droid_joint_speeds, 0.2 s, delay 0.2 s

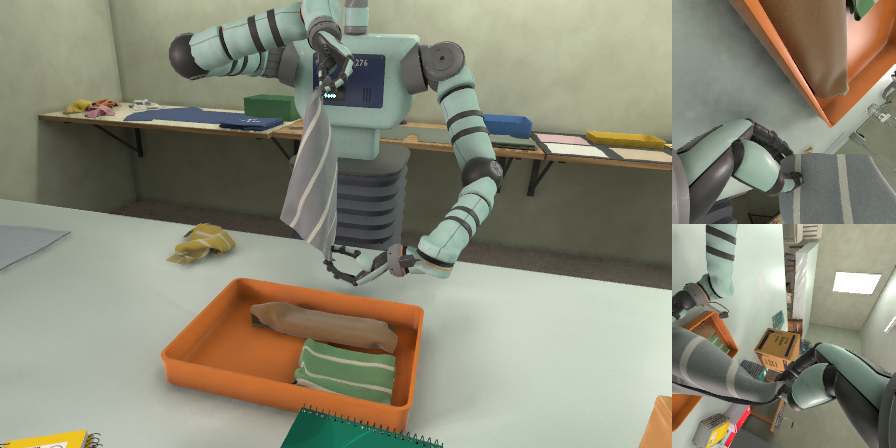R joints 88 32 -54 116 74 -105 39, 476 44 407, 71 -23 -66, 30 95 0, 0, tips 9 41 101, 18 37 103, 7 46 105. L joints 33 29 -35 62 143 -76 101, 482 72 85, 1 -93 38, 0 38 93, 19, tips 13 -23 105, 18 -55 106, 3 -55 106. Torso joints 280. Base. Camera 1253 263 470, -90 -22 -37, -25 97 3

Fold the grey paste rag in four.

[0.00, 0.00, 0.00, 0.00, 0.00, 0.00, 0.00, 1.00, 0.000, 0.000, 0.000, 0.000, 0.000, 0.000, 0.000, 0.000, 0.000, -0.02, -0.03, 0.08, 0.02, -0.07, -0.05, 0.09, 1.00, 0.013, -0.110, -0.054, -0.003, 0.079, -0.036, 0.000, 0.044, -0.021, 0.000, 0.000, 0.000, 0.00]
